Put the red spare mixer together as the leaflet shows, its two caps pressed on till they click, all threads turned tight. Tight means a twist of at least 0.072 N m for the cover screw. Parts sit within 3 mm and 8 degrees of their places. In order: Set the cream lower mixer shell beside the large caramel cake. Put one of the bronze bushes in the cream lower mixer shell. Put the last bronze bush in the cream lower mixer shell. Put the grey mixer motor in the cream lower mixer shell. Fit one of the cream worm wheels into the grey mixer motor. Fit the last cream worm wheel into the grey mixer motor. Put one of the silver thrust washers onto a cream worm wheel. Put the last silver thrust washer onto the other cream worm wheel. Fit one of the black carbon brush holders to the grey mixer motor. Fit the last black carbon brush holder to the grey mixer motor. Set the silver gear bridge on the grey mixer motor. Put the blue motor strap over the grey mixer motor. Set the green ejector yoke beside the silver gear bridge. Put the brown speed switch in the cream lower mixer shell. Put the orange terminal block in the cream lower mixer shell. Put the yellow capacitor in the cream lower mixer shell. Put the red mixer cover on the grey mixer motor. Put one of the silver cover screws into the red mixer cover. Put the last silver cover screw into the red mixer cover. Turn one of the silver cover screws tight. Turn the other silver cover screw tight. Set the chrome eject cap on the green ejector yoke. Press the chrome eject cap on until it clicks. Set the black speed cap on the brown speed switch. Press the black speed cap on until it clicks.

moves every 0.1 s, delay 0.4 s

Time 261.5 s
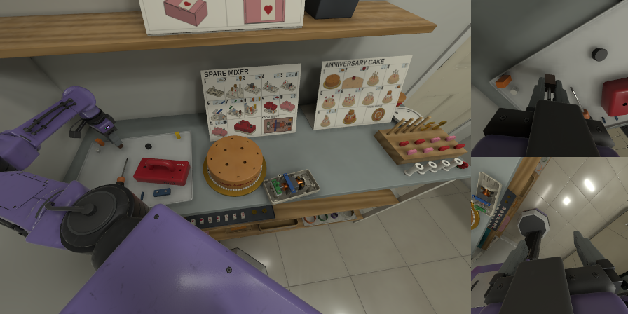C555 R606565254500600500586500448094e620549181 L370643369500600500586500450021e379573287 E531555

L564483486500508499500
L565484486500507499500
L565485486500507499500
L565486486499506499500
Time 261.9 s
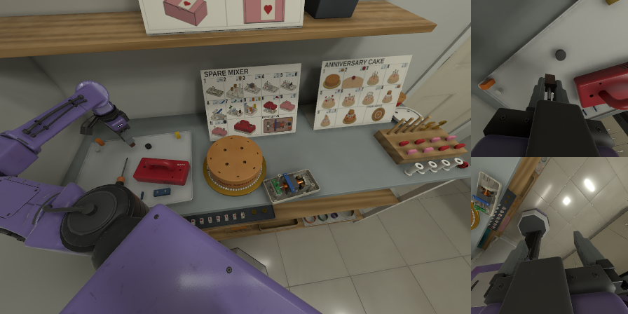C555 R606565254500600500586500448094e619548181 L391635365499600500580501441021e378572283 E531555

L565486487499506500500
L565488487499506500500
L565488487500506500500
L565489486500506499500
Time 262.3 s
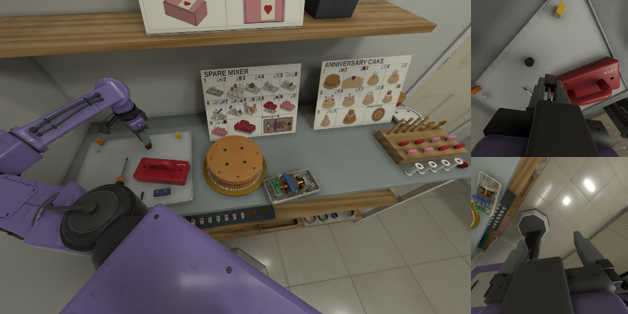C555 R606565254500600500586500448094e619548181 L413630361500600501575501434021e378571283 E531555

L565490486500506499500
L566491486500506499500
L566492486500506500500
L566493486500506500500
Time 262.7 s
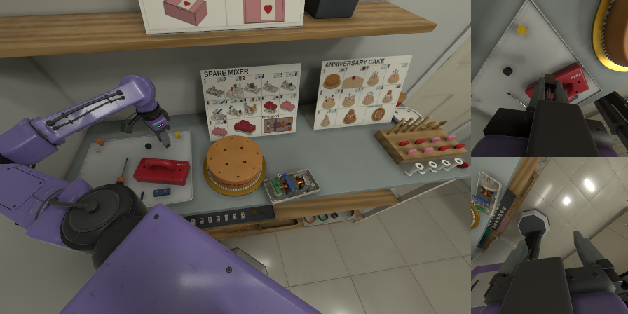C555 R606565254500600500586500448094e619548181 L432626357499600500571501430021e380570291 E531555

L565494486500506500500
L565495486500506499500
L565495486500506499500
L565496486500506499500
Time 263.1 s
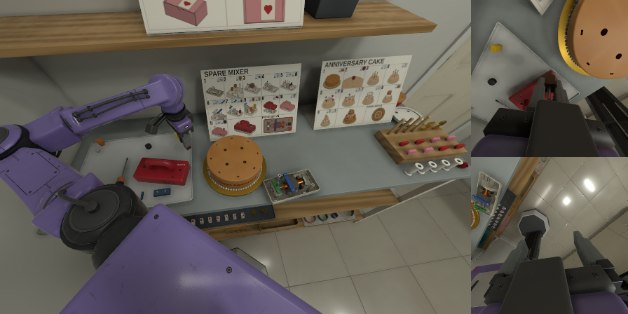C555 R606565254500600500586500448094e619548181 L456623352499600500566501425021e386571304 E531555

L566497486500506499500
L566498486500506500500e556503538
L566498486500506500500e559502535
L566499486500506499500e561502530
